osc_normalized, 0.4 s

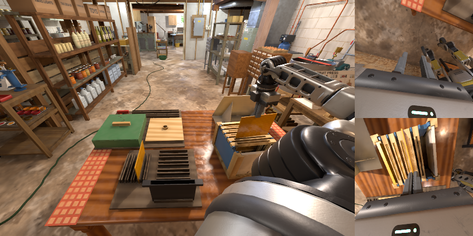R 180 -660 322, -7 -8 -99, -78 63 0, 2. L 410 190 329, 0 0 -100, -63 -77 0, 34. Base. Head -46 36. Camera 101 -63 646, 57 -58 -58, -72 -70 0

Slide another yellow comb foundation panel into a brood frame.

[0.011, 0.003, -0.066, 0.000, 0.000, 0.000, 1.00, 0.000, 0.000, 0.000, 0.000, 0.000, 0.000, 0.39, 0.000, 0.000, 0.000, 0.000, 0.000]
